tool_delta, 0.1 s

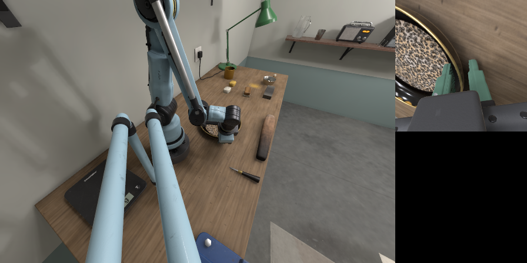R 105 445 387, 1 92 39, -2 39 -92, 23. Camera 468, 0 72 69, 100 0 0

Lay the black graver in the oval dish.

R501501483499500501500
